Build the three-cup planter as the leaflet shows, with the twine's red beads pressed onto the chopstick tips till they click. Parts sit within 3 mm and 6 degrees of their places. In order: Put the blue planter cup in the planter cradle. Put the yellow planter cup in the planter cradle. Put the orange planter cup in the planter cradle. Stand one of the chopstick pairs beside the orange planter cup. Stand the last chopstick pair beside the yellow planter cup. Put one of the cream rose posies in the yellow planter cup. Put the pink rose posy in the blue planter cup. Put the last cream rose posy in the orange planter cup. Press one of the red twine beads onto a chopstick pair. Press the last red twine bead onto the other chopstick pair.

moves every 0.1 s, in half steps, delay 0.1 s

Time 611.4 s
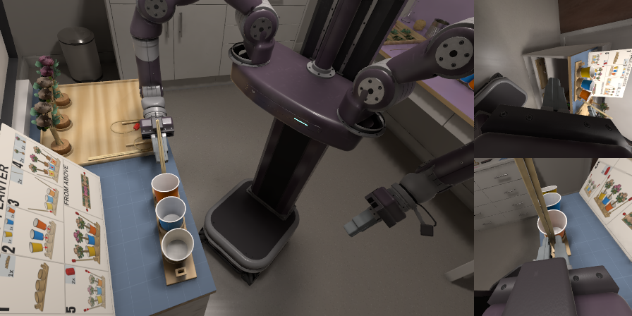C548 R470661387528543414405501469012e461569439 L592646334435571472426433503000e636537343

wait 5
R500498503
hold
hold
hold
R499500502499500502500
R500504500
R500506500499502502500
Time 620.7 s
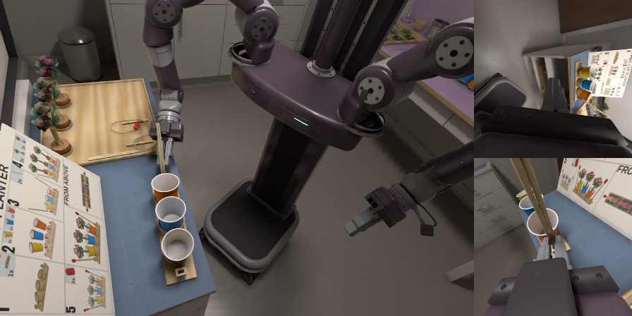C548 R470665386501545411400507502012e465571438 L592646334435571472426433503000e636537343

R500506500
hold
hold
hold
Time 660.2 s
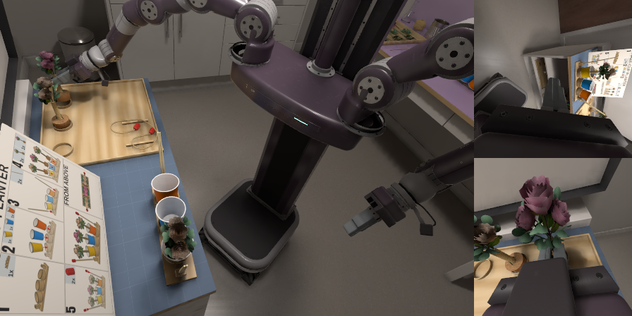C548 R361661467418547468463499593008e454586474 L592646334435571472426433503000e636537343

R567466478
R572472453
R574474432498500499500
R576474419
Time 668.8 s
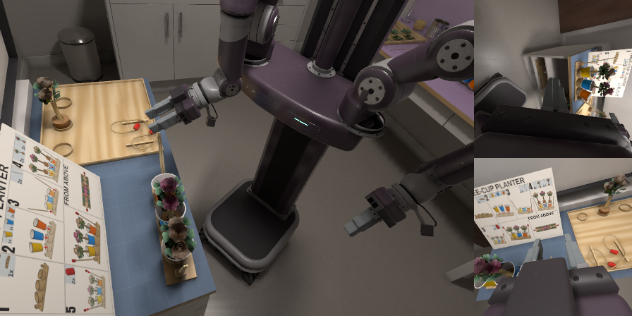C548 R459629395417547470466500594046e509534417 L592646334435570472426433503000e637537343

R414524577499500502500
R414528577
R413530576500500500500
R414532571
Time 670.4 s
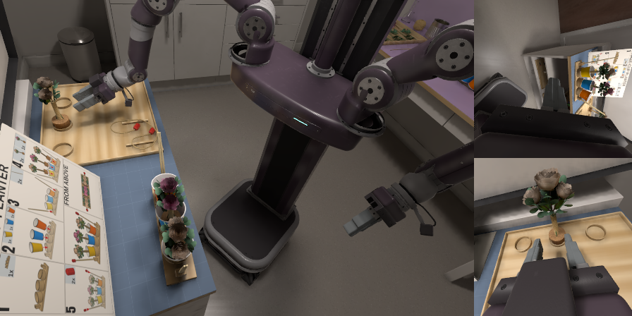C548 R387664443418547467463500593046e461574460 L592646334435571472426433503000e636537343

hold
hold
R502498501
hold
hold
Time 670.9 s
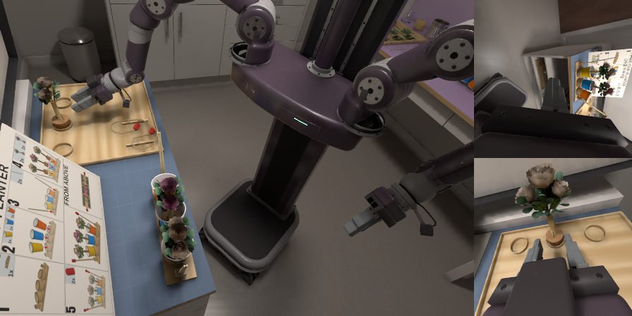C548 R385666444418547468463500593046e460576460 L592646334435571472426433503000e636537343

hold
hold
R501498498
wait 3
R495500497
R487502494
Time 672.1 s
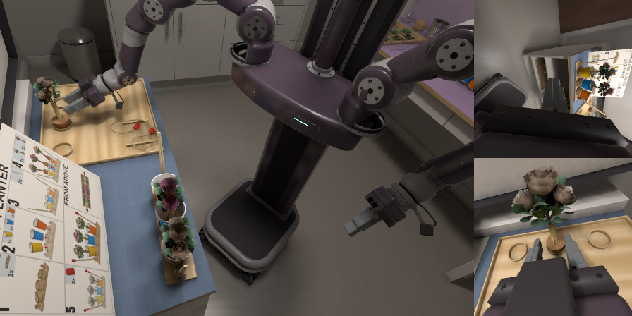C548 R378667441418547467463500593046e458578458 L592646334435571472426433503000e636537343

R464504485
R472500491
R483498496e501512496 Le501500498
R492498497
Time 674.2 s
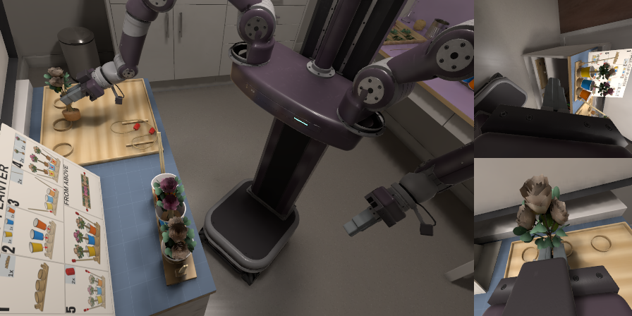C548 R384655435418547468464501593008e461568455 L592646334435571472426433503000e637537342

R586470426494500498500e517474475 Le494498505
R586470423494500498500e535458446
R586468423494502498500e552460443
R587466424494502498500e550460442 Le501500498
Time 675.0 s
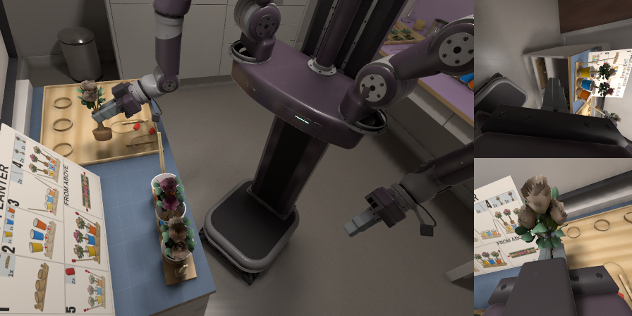C548 R422641404418546466466510594007e480548432 L592647334435571472426433503000e636537343

R589468433494502498500
R594470436494502498500
R597474438494500498500
R601482443494500498500
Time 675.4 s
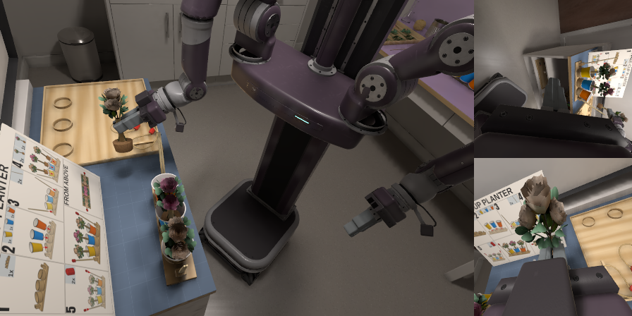C548 R443635390418546465468514594007e495541420 L592647334435571472426433503000e636537343

R602490449494500498500
R600500455494500498500
R594512463494502498500
R569524470495502497500
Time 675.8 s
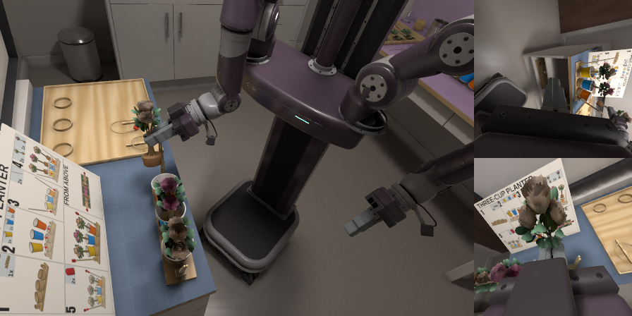C548 R465633379418545464469519593007e513539411 L592647334435571472426433503000e636537343

R539536479
R513546485
R498554489498498499500
R497556490
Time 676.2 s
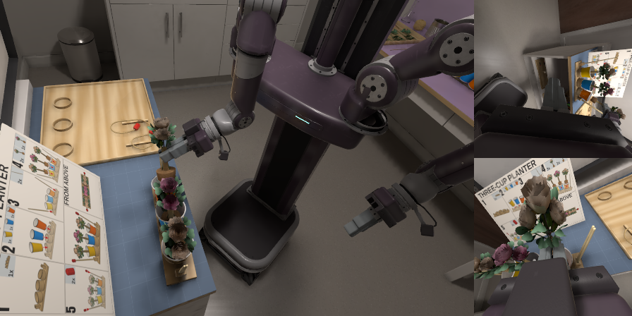C548 R472642374419545464470520593007e520546404 L592646334435571472426433503000e636537343

R502552494
R503538495
R502524497
R503510500
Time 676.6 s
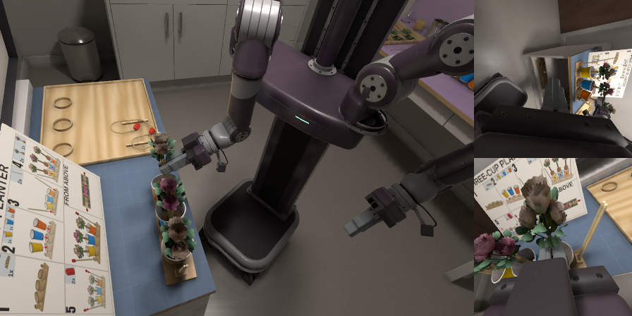C548 R472652372419545463470521593007e520557400 L592647334435571472426433503000e636537343

hold
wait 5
R498498503
hold
hold
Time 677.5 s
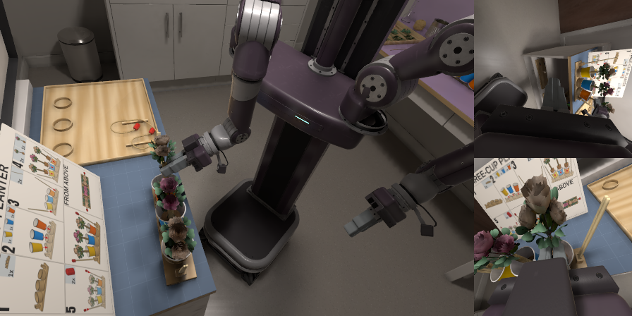C548 R472653372419546463469521593007e520558399 L592647334435571472426433503000e636537343

R499500502
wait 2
R499504502
R500510500
R500516497
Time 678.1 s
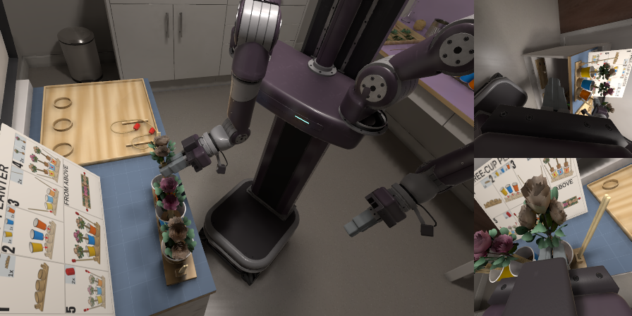C548 R472654372419545463469521593007e520559399 L592647334435571472426433503000e636537343

R498524496
R500528497503500500500
R502528497
R502524497500500500500
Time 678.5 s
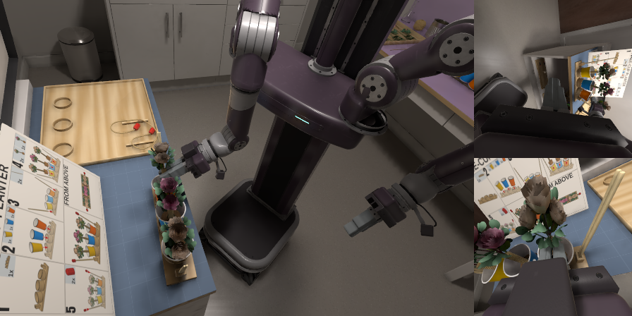C548 R472659371419546464470520593007e520564397 L592647334435571472426433503000e636537343

R501518498
R500510500
R499504502
R499502502
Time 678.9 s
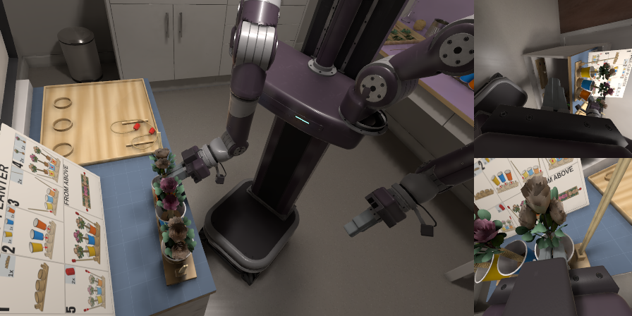C548 R472663370419546464470520593007e520568396 L592647334435571472426433503000e636537343

hold
hold
hold
R500498503500500500519
hold
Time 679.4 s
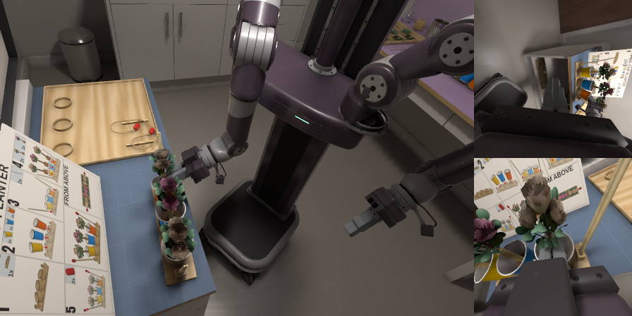C548 R472663370419546464470520593007e520569396 L592647334435571472426433503000e636537343

hold
hold
R503498502
R507494505
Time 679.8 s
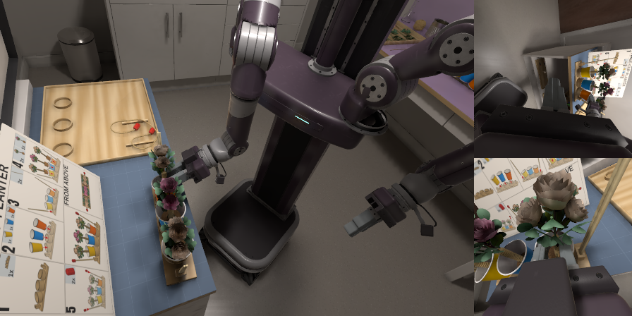C548 R473663370419546464470520593026e520569396 L592647334435571472426433503000e636537343

R518488510
R533480519
R541472529498504496500
R539464539497510490500
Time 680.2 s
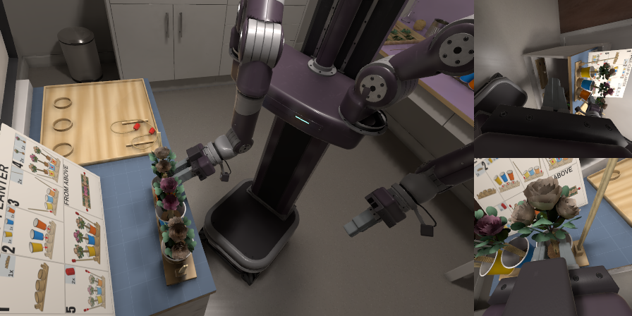C548 R477661372419546464470520593026e524566397 L592647334435571472426433503000e636537343

R523462555495518482500
R499464575494530474500
R479472590493540468514
R464482597494546464500
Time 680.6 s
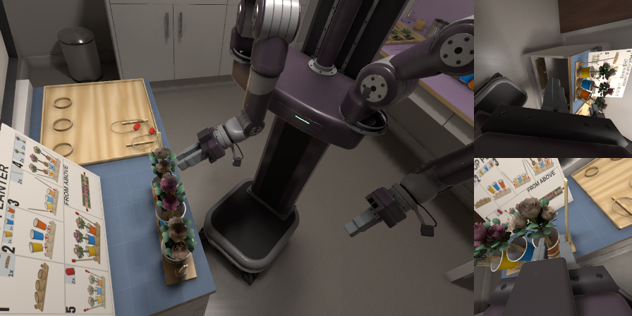C548 R482653384421555473485526595026e528552402 L592647334435570472426433503000e636537343

R456492598494550464500e433442551 Le499500502
R451502598494552467500
R448508595496554471500
R447514593500556473500
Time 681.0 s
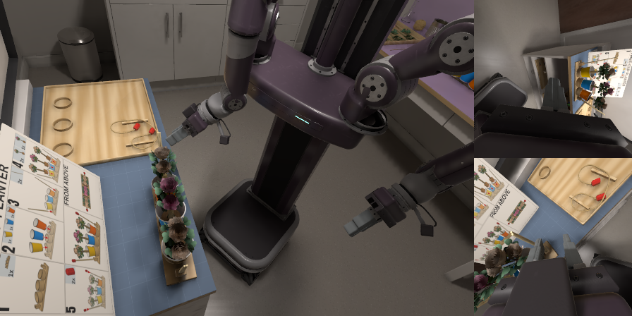C548 R473651405433574496527530592040e514540413 L592646334435570472426433503000e636537343

R445518589501558474500
R443522585503560478500
R443526582507562480500
R444528576509560484500
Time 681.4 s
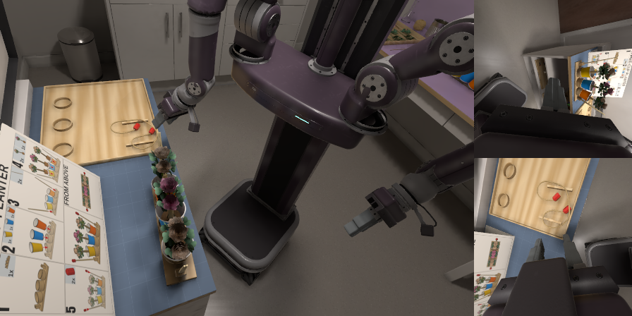C548 R462655424453586521568520571040e495537419 L592646334435570472426433503000e636537343

R442532569512560486500
R441536564514562488500
R441540554517560490500
R441544542520560492500
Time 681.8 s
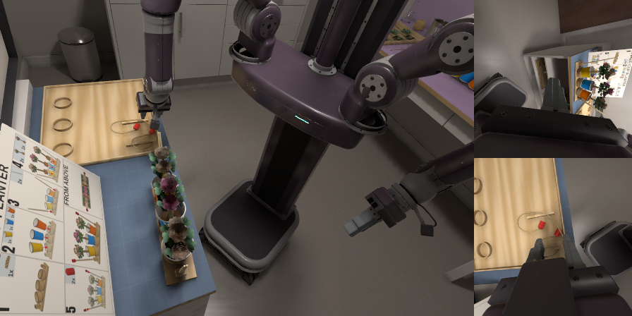C548 R449662438478587543594507534040e473544420 L592646334435571472426433503000e636537343

R447544527522556496500
R455544512521550498500
R465536505518540498500
R478524500513526499500
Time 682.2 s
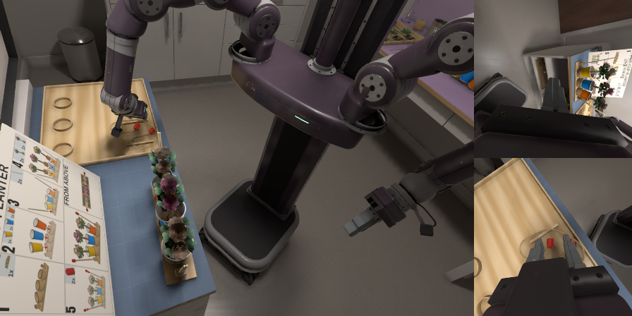C548 R437672444505580560600500492040e458563421 L592646334435571472426433503000e636537343

R488514499507514500500
hold
hold
hold
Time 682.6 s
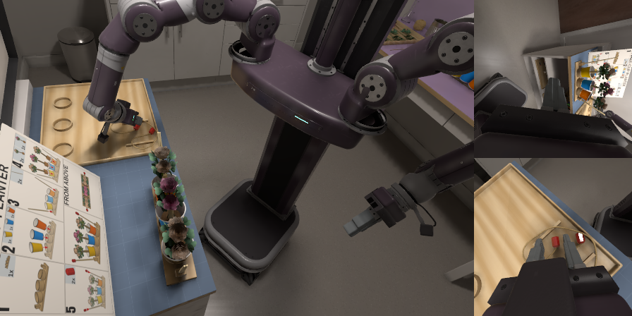C548 R434675443514575564598500479040e456572421 L592646334435571472426433503000e636537343

hold
hold
R502504504
R503510507
R505516511
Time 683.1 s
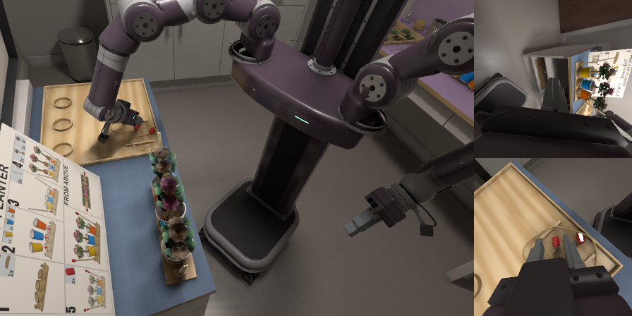C548 R434676444514575564598500479040e456572421 L592646334435571472426433503000e636537343

R505522513
R505526513
R505524511
R503518507
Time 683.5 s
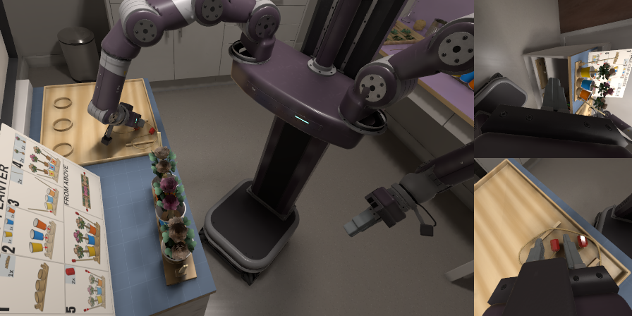C548 R435681446514575564598500479040e455576422 L592646334435571472426433503000e636537343

R502512504
R500506503
R502504501
R502502501
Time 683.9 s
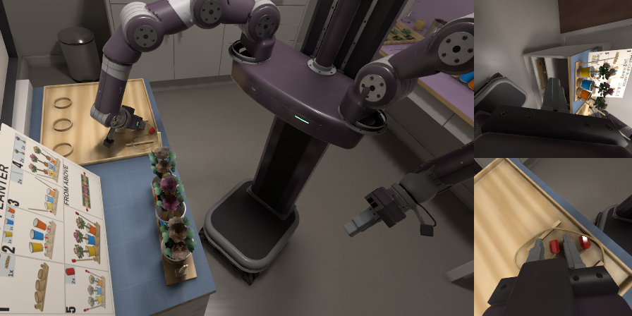C548 R435684447514575564598500479040e455579422 L592646334435571472426433503000e636537343

hold
R500498503500500500460
hold
hold
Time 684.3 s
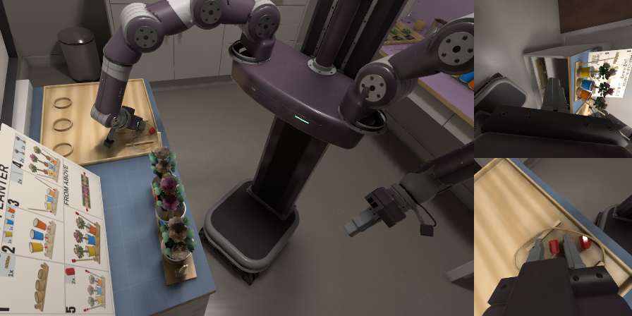C548 R435684447514575564598500479031e455580422 L592646334435571472426433503000e636537343

hold
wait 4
R503498500
hold
hold
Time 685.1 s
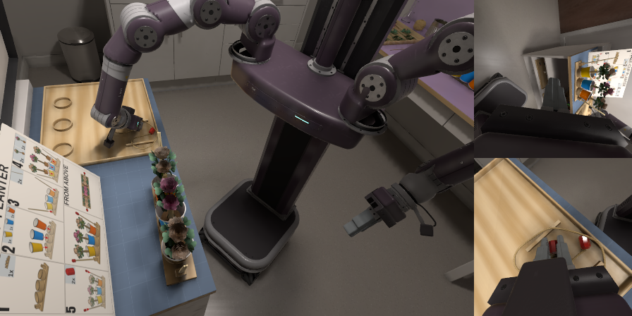C548 R435684447514575564598500479018e455580422 L592646334435571472426433503000e636537343

hold
R500494503
R500484503
R502472501498496499500
R504464498496490495500
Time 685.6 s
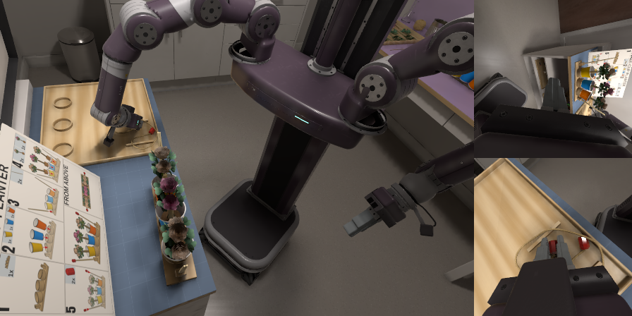C548 R435682447514575564598500480018e455578422 L592646334435571472426433503000e636537343

R509466494494478488500
R513470492490466483500
R517474490489454478500
R521480488488446472500
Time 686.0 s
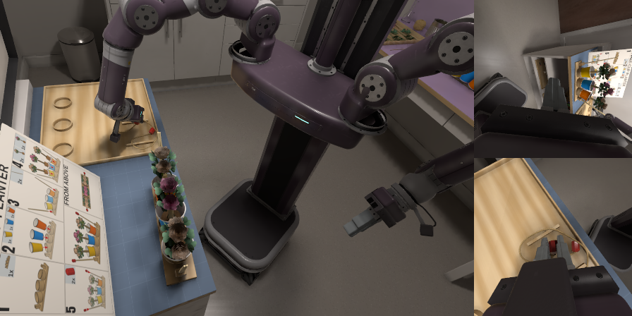C548 R437675445507578562599490501018e457568421 L592647334435571472426433503000e636537343

R520482485488442472500
R520482485488442475500
R520480485491440474500
R522480486493438475500
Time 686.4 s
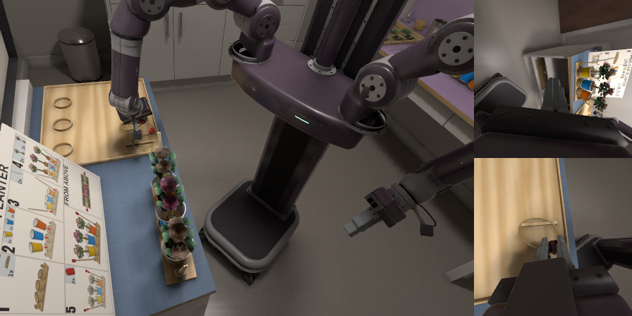C548 R442671442497583556585473546018e460559419 L592647334435571472426433503000e636537343

R521480483494438477500
R521480483496440478500
R521478483498440479500
R521478483499438480500
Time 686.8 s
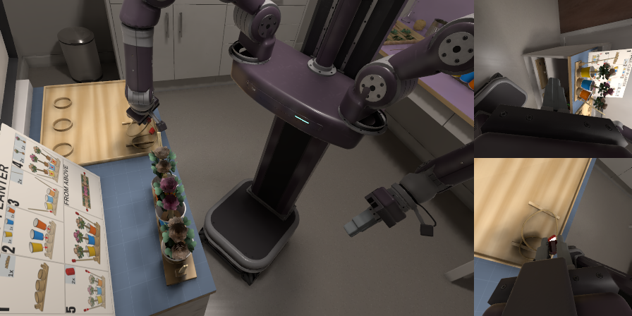C548 R447667438486586548548463580018e465550417 L592647334435571472426433503000e636537343

R521480483503438482500
R521478483504436483500
R521478480503438485500e534474497
R521478480505438486500e536474498
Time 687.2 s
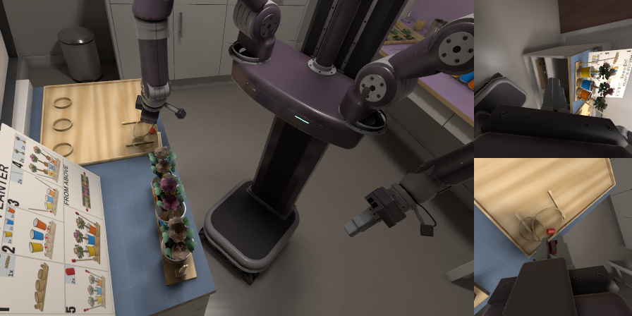C548 R451662433476588541499458591018e471544415 L592647334435571472426433503000e636537343

R521476480509436487500e533476494
R521476480511438488500
R522478479511438491500
R520476478511438491500
